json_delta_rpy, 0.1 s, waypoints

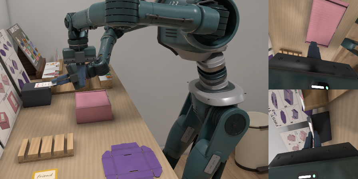R 578 -187 81, 95 -13 -27, -27 -1 -96, 6. L 460 67 143, 0 0 -100, -100 -4 0, 0. Base. Camera 441 1186 451, -14 -94 -30, -99 16 -5

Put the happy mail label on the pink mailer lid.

{"right": {"position": {"x": -0.1, "y": 0.4, "z": 0.1}, "rotation": {"roll": 0.1, "pitch": -0.2, "yaw": 0.6}, "grip": 0.00}, "left": {"position": {"x": 0.5, "y": 0.3, "z": 0.0}, "rotation": {"roll": 0.0, "pitch": -0.7, "yaw": 0.0}}, "base": {"forward": 0.3, "left": 0.4, "turn_left": 0.0}}
